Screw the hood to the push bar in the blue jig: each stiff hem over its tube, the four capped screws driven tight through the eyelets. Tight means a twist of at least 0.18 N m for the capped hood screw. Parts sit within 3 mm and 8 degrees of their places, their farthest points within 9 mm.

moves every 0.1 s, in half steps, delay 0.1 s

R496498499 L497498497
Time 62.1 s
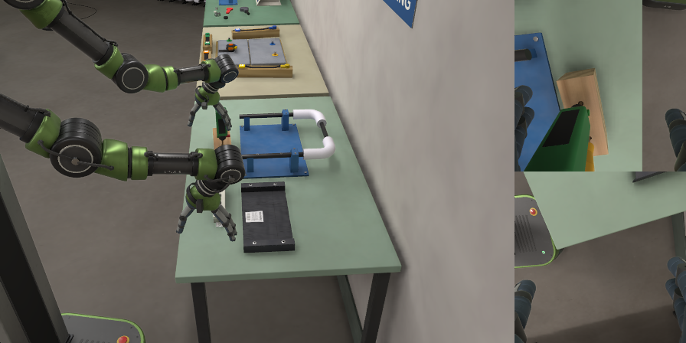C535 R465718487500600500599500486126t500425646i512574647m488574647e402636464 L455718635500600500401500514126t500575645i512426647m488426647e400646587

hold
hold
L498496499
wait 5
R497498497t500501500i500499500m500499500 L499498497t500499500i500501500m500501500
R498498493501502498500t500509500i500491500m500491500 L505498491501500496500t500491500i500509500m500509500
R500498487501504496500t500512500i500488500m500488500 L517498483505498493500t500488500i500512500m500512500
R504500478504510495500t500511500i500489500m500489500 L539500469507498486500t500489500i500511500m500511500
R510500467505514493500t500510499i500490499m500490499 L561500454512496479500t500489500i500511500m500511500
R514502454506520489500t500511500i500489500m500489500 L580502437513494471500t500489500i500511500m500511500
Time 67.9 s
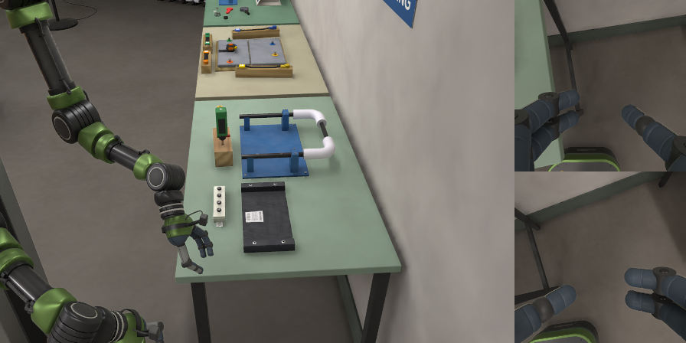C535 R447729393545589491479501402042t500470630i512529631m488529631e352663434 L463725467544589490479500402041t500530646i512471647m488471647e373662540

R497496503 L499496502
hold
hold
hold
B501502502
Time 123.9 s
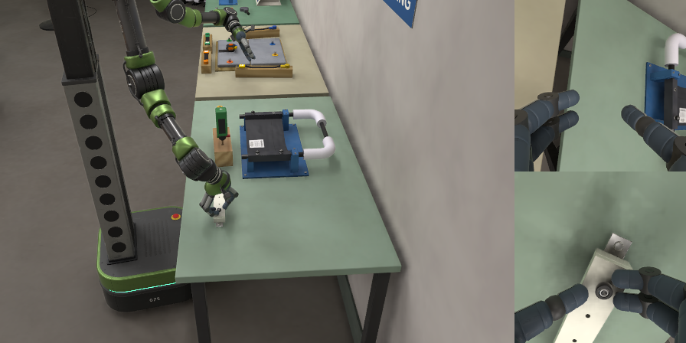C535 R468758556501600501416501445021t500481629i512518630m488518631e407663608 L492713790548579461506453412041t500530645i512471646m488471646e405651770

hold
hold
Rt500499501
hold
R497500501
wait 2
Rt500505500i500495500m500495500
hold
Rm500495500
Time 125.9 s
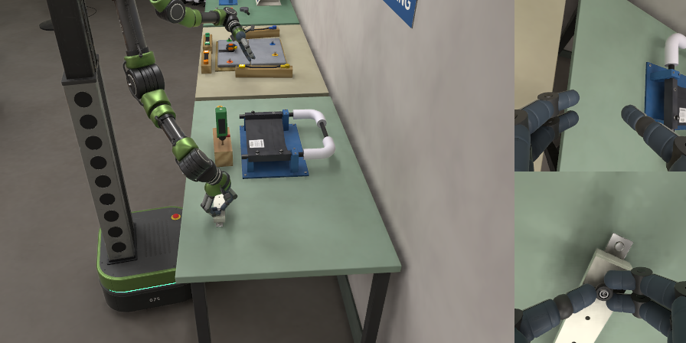C535 R467759556501600501416502445007t500488628i512512630m488512630e408663608 L492713790548579461506453412041t500530645i512471646m488471646e405651770

R498492499
R498482499
R498472499
R498458499
R497444501
R499424504
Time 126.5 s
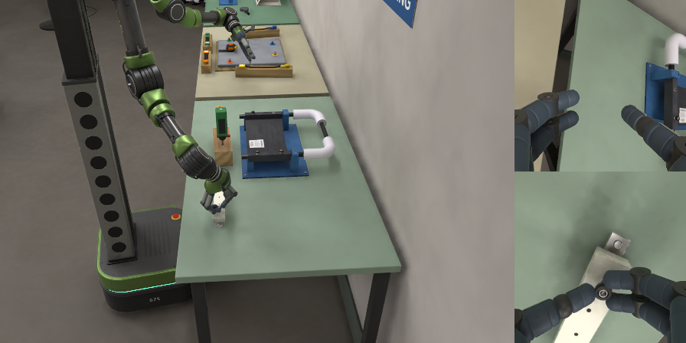C535 R468755556501600501416502445007t500487629i512511630m488512630e406663610 L492713790548579461506453412041t500530645i512471646m488471646e405651770

R502406511
R509408535500498500500
R520428569502494501500
R531454603502492501500
R537476622502492501500
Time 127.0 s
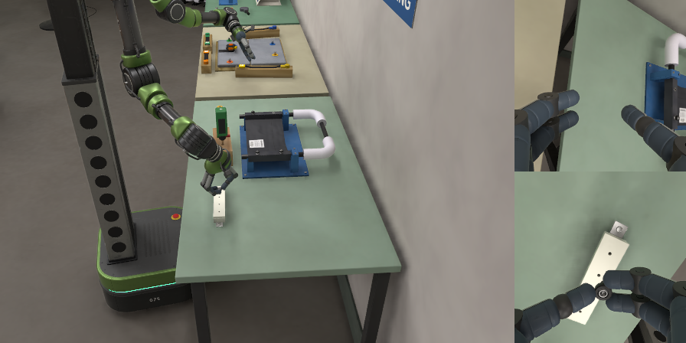C535 R469738561501600500417501444007t500487629i512511630m488512630e402665618 L492713790548579461506453412041t500530645i512471646m488471646e405651770

R540490631501492498500
R540496633501490498500
R540498633501490498500
R540498633501490498500
R541500634503492499500
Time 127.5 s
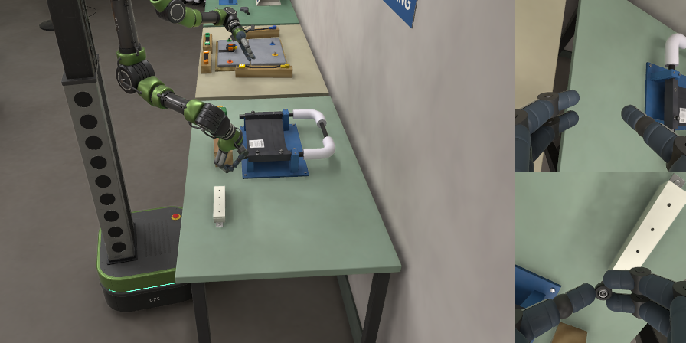C535 R478735588501600500421501439007t500487629i512511630m488512630e394666627 L492713790548579461506453412041t500530645i512471646m488471646e405651770

R541498634503492499500
R541500634503492499500
R541500634501490498500
R541498634501490498500
R541498634503490499500
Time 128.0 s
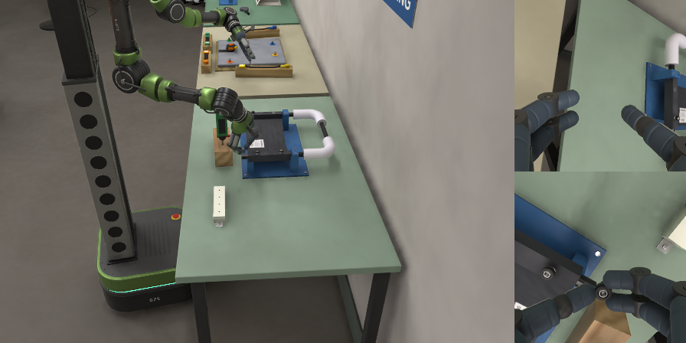C535 R489735619501600500426501433007t500487629i512511630m488512630e392666627 L492713790548579461506453412041t500530645i512471646m488471646e405651769

R541498634503492499500
R542498632503492499500
R542498632502490501500
R541498634502490501500
R541498634502490501500
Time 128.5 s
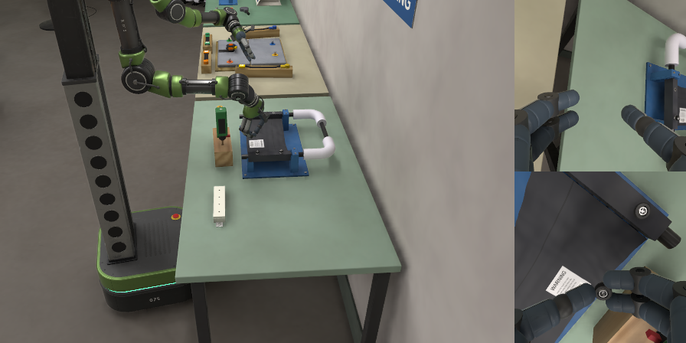C535 R497734645501600501430501429007t500487629i512511630m488512630e399666627 L492713790548579461506453412041t500530645i512471646m488471646e405651769

R541496634501492498500
R541496634501492498500
R541496634503492499500
R540496631503490499500
R540496631503490499500
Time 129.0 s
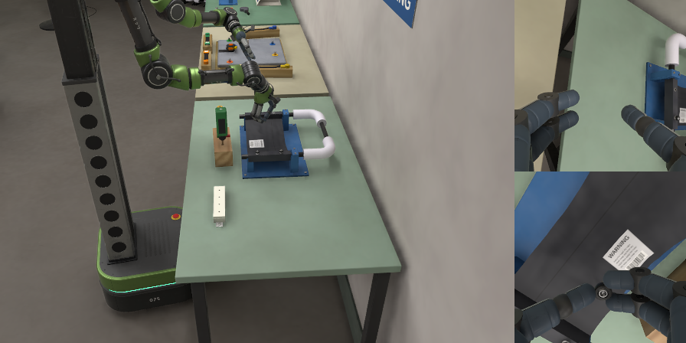C535 R507734674501600501435501424007t500487629i512511630m488512630e414664633 L492713790548579461506453412041t500530645i512471646m488471646e405651769

R538496624501490498500
R536496615502492501500
R527496590502494501500
R518496564
R510498538
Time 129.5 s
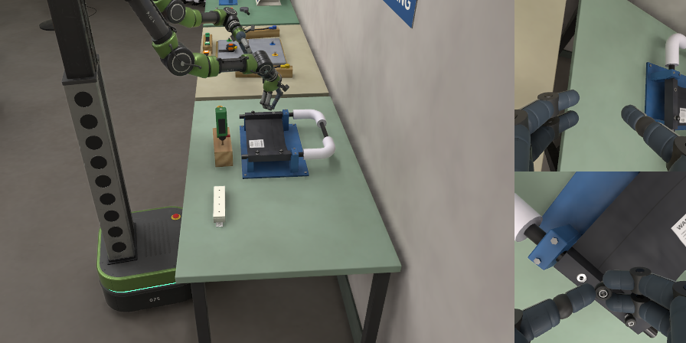C535 R516734701501600501440501420007t500487629i512511630m488512630e432656647 L492713790548579461506453412041t500530645i512471646m488471646e405651769

hold
hold
R498498499
hold
hold
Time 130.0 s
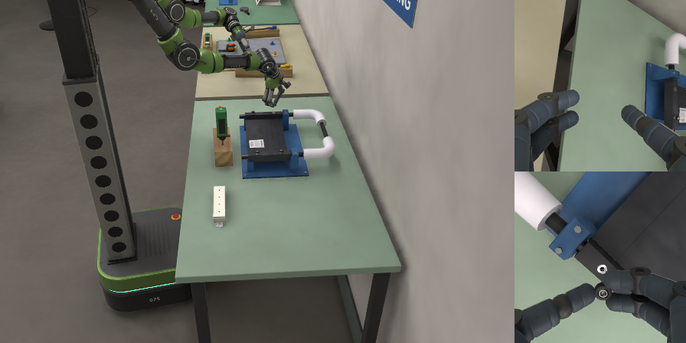C535 R517734705501600502440502420007t500487629i512511630m488512630e433655649 L492713790548579461506453412041t500530645i512471646m488471646e405651769

hold
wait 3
R498496493
hold
hold
hold
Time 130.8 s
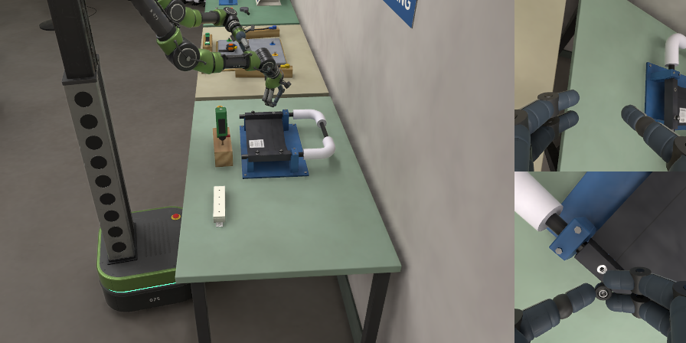C535 R517734704501600502440502420007t500487629i512511630m488512630e433655648 L492713790548579461506453412041t500530645i512471646m488471646e405651769

hold
R498506499
R498516499
R498526499
R500530500
R498530499
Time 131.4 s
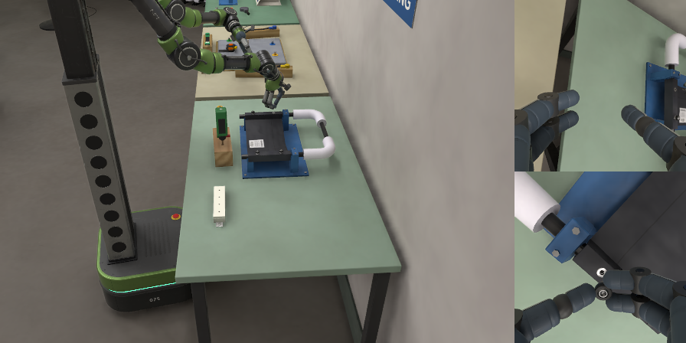C535 R517737704501600501440502420007t500487629i512511630m488512630e434654649 L492713790548579461506453412041t500530645i512471646m488471646e405651769

R499526497
R499520497
R499514497
R499510497
R497508497
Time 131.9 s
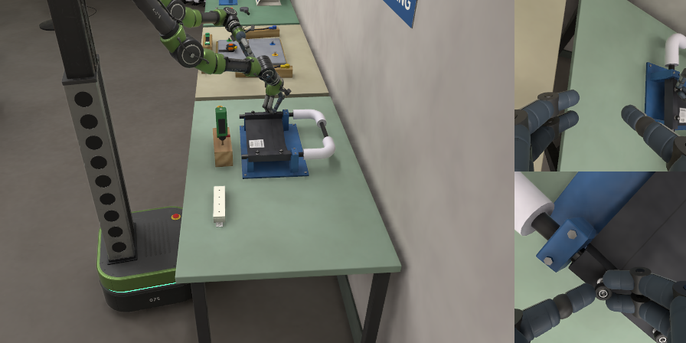C535 R517742705501600502440502420007t500487629i512511630m488512630e436652650 L492713790548579461506453412041t500530645i512471646m488471646e405651769

R499506497
R497504497
hold
hold
Ri500499499m500499500
Rm500499500
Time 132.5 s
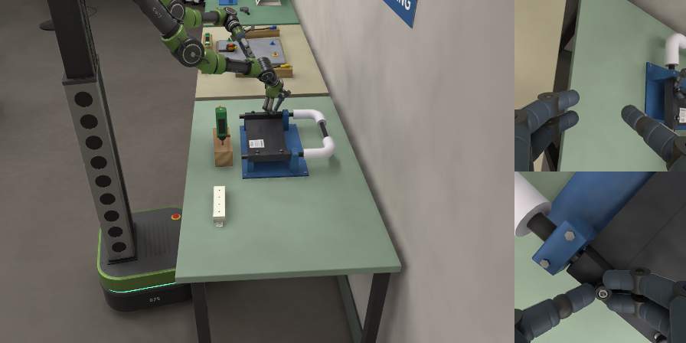C535 R517743704501600502440502420007t500487629i512511630m488512630e437652651 L492713790548579461506453412041t500530645i512471646m488471646e405651769

Rt500499500i500501500m500501500
Rt500498500i500503500m500502500
Rt500496500i500504501m500504500
Rt500495500i500505500m500505500
Rt500488500i500512500m500512500
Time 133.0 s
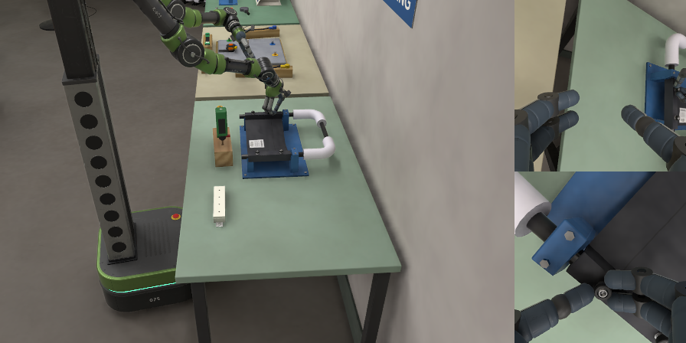C535 R517743704501600502440502420011t500485629i512513630m488513631e437652651 L492713790548579461506453412041t500530645i512471646m488471646e405651769

Rt500481504i500520503m500519503
Rt500483505i500518505m500517504
Rt500489504i500512504
Rm500508502
Rm500507502
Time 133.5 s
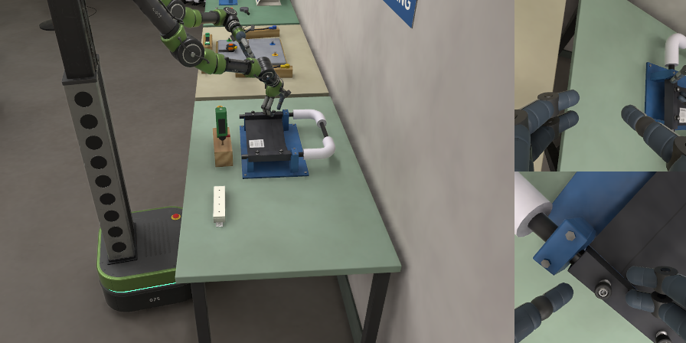C535 R517743705501600502440502420049t500466633i512533634m488531633e437652651 L492713790548579461506453412041t500530645i512471646m488471646e405651769

hold
R497492497m500506502
R497478497500498500500
R491454495500496500500
R482432491500494500500m500499500
R457418483501484503500m500497500
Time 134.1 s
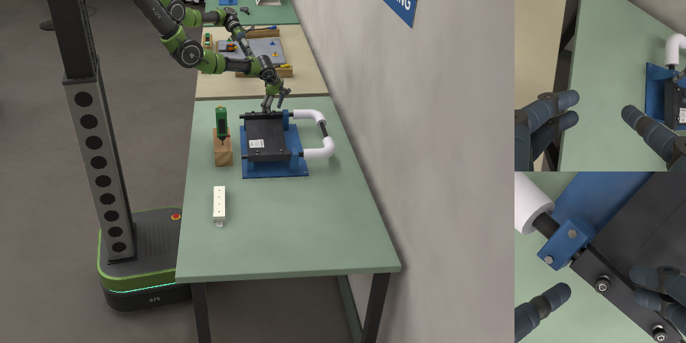C535 R517738704501600501441502419055t500464634i512534635m488538635e433655649 L492713790548579461506453412041t500530645i512471646m488471646e405651769

R433412474501474504500m500497499
R412412466500466506500
R403414463500462506500
R397416461501460509500
R395418460501458509500
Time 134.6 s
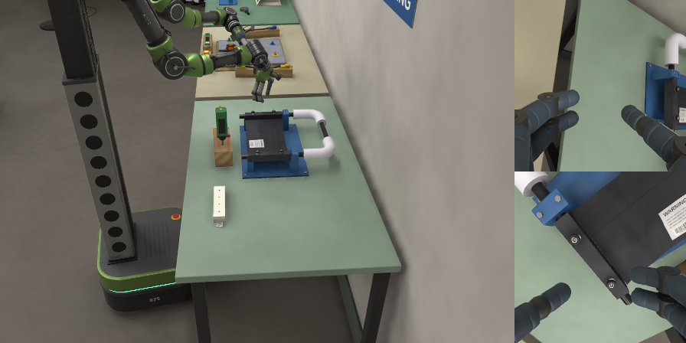C535 R504722700498600502456501410054t500464634i512534635m488535635e421661641 L492713790548578461506453412041t500530645i512471646m488471646e405651769

R393420460501456509500
R391426459500456511500
R390438458500456511500
R388452458500456511500
R393468460501456509500
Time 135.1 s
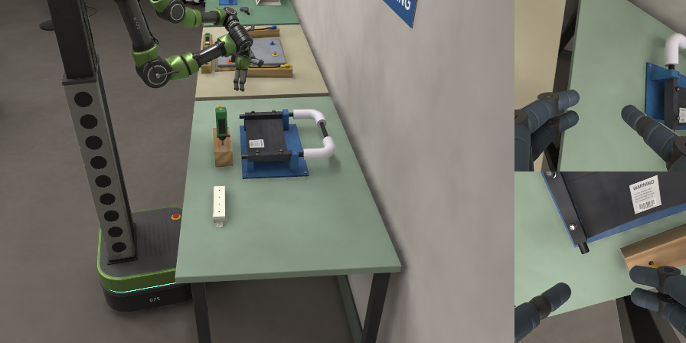C535 R481706692492600501486500401054t500464634i512534635m488535634e407665634 L492713790548579461506453412041t500530645i512471646m488471646e405651769

R403480463501460509500
R425490471501470509500
R449496482500480506500
R472498490
R487500495499494502500
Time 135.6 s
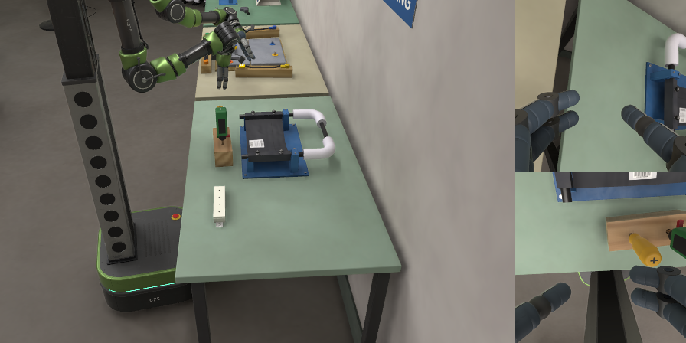C535 R462701685487599499512500401054t500464634i512534635m488535634e397666628 L492713790548579461506453412041t500530645i512471646m488471646e405651770

hold
hold
hold
hold
hold
B499496500
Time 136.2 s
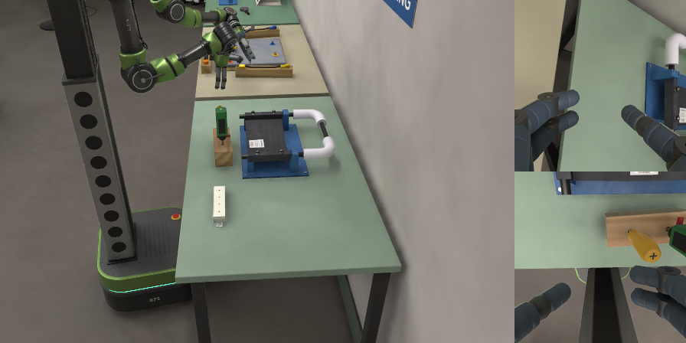C535 R461702685486599498514500401054t500464634i512534635m488535634e397666628 L492713790548579461506453412041t500530645i512471646m488471646e405651769

B498485500
B496470500
B493457499
B491447499
B491443499
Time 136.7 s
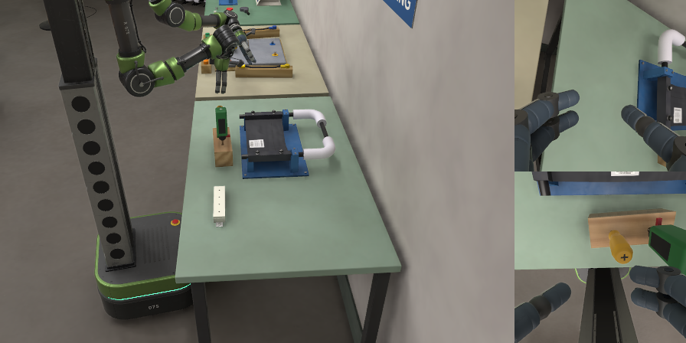C535 R462702668486599498514500401054t500464634i512534635m488535634e398666611 L494713773548578461505453412041t500530645i512471646m488471646e406652751

B492445499
B493453499
B495466499
B497481500
hold
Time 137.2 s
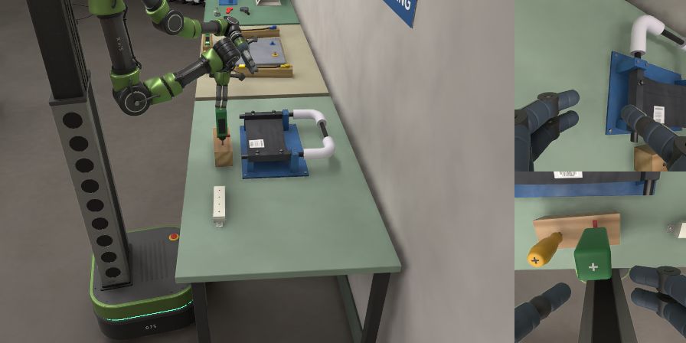C535 R464702644486599499513501401054t500464634i512534635m488535634e400666590 L496712748548579461505454412041t500530645i512471646m488471646e408651731

hold
hold
hold
hold
hold
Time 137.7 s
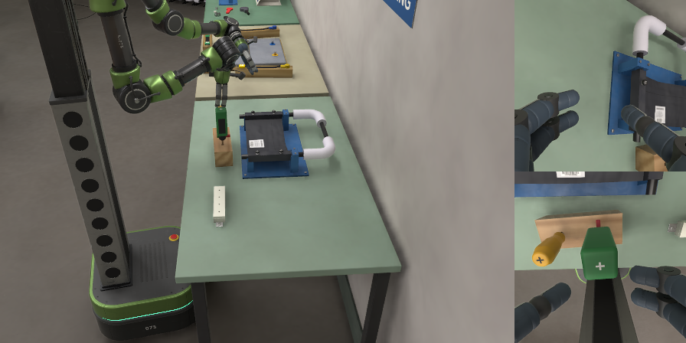C535 R464702647486599498513500401054t500464634i512534635m488535634e400666589 L495713751548578461505453412041t500530645i512471646m488471646e408651730

hold
hold
hold
hold
hold
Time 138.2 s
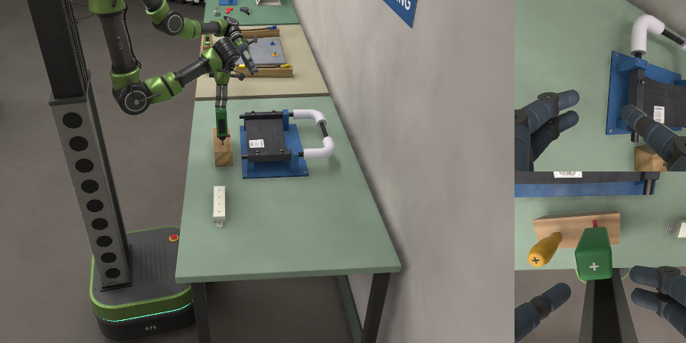C535 R464702645486599498513500401054t500464634i512534635m488535634e400666589 L496713750548579461505453412041t500530645i512471646m488471646e408651730

hold
R499508497
R500518500
R503536503500502500500
R504550506
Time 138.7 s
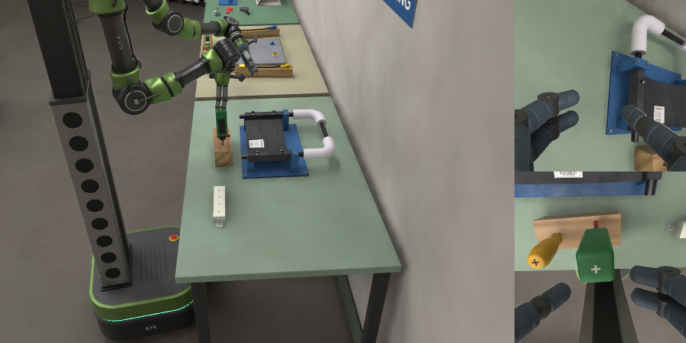C535 R464703646486599498513500401054t500464634i512534635m488535634e400666589 L495713750548579461505453412041t500530645i512471646m488471646e408651730

R502558505
R501562503
R498562499
R499558497
R497548497
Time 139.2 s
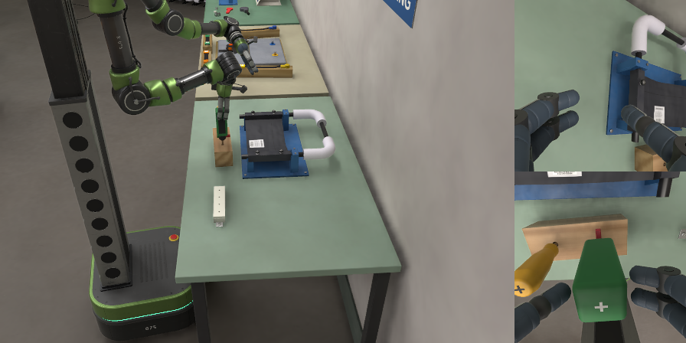C535 R465717647486599498512500401054t500464634i512534635m488535634e399666588 L495713750548579461505453412041t500530645i512471646m488471646e408651730

R499536497
R499522497
hold
hold
hold
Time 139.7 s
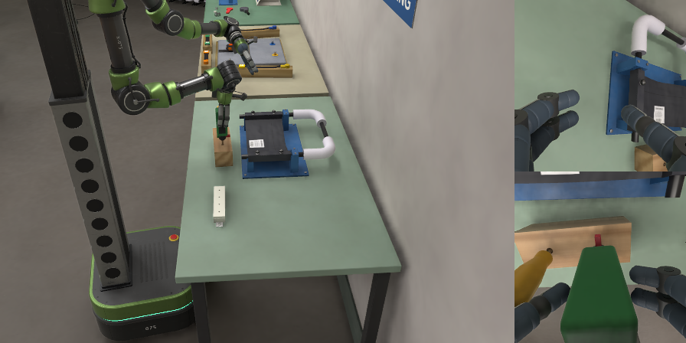C535 R465722647486599498512500401054t500464634i512534635m488535634e399666588 L495713750548579461505453412041t500530645i512471646m488471646e408651730

hold
Rt500504496i500496496m500495496
hold
Ri500496497m500495497
Rt500503499i500497499m500496499
Rt500504499i500494499m500495499
Rt500506500m500495500
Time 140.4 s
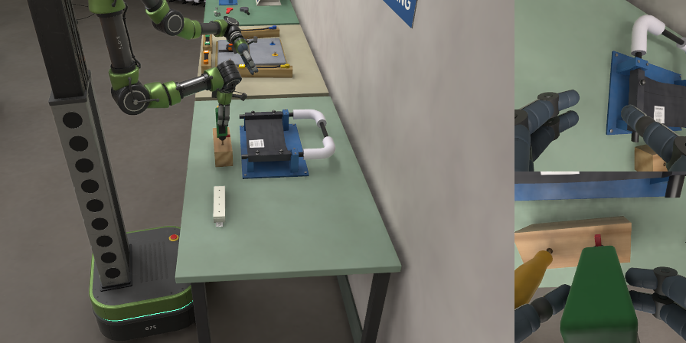C535 R465722647486599498512500401042t500470630i512529631m488529631e399666588 L495713750548579461505453412041t500530645i512471646m488471646e408651730

Rt500506500i500495500m500495500
Rt500504498i500497499m500498499
Rt500512494i500491497m500492497
Rt500519488i500485493m500486493
R499492497t500521487i500483492m500484493
R498482499i500482492m500483493
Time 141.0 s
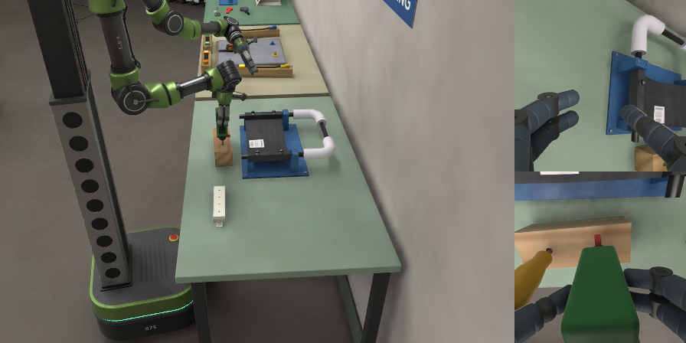C535 R465722647486599498512500401036t500474628i512527630m488527630e399666588 L496713750548579461505453412041t500530645i512471646m488471646e408651730

R498464499t500520489
R498448499
R498432499
R501422498
R499416497502502501500
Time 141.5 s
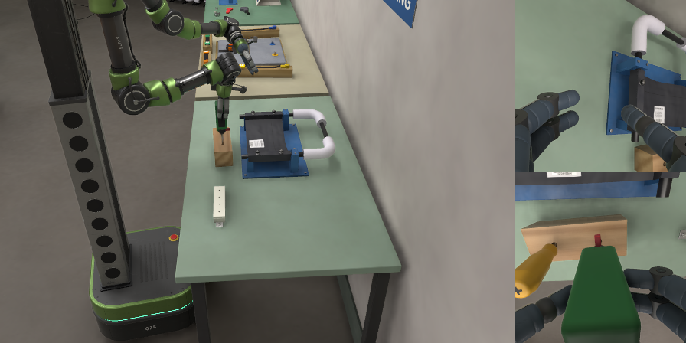C535 R465712647486599498512500401036t500474628i512527630m488526630e399666588 L495713750548579461505453412041t500530645i512471646m488471646e408651730

R499412497502504501500
R512414491500510500500
R535422479500516500500
R564442463500522500500
R590468449502524501500
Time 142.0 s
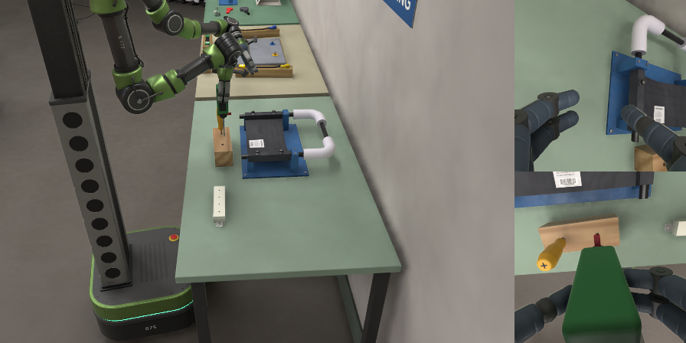C535 R468696645487599499506500400036t500474628i512527630m488526630e402666590 L495713750548579461505453412041t500530645i512471646m488471646e408651730

R606492440500526500500
R614502437500526500500
R608504441501524498500
R595504447501522498500
R572502458499518497500t500519490
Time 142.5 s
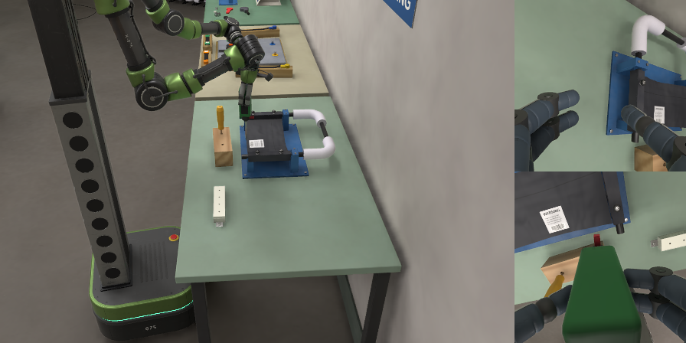C535 R491695633486599503488501401036t500474628i512527630m488526630e414664592 L496713750548579461505453412041t500530645i512471646m488471646e408651730

R551500469498512499500
R530498481
R514498490501504498500
hold
R499496497
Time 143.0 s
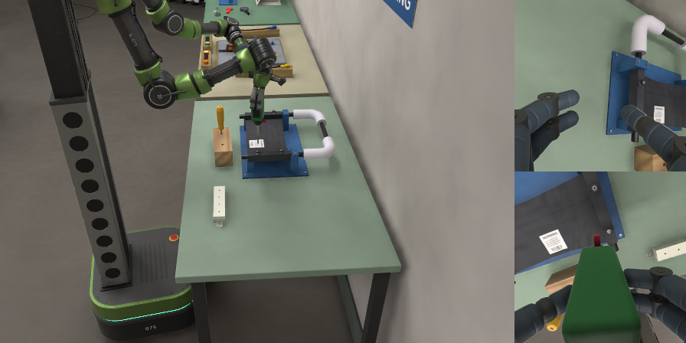C535 R500696628487599504480501402036t500474628i512526630m488526630e421662592 L496713750548579461505453412041t500530645i512471646m488471646e408651730

hold
hold
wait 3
R496500492
R495504483497500501500
R493510472
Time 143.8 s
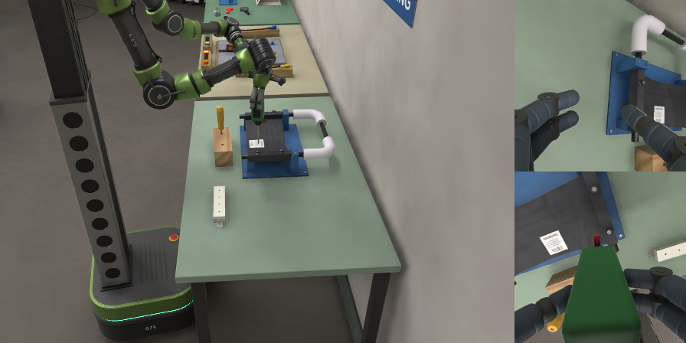C535 R500696628487599504480501402036t500474628i512526630m488526630e421663592 L496713750548579461505453412041t500530645i512471646m488471646e408651730

R492514468495500502500
R492516474
R495518483
R496518492
R499516497
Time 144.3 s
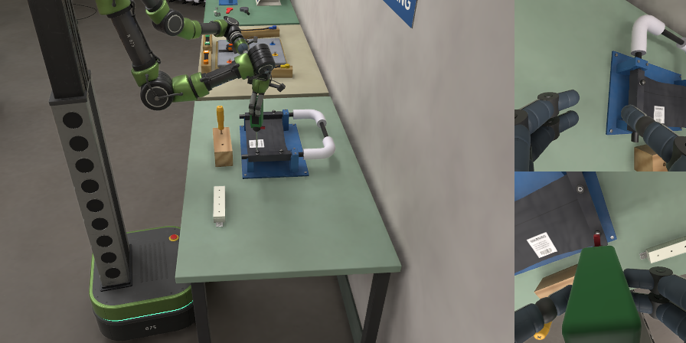C535 R499700623486599501480498402036t500474628i512526630m488526630e420663591 L496713750548579461505453412041t500530645i512471646m488471646e408651730

R498512499
R498514499t500518491m500483492
R497514497
R497514497
R497514497
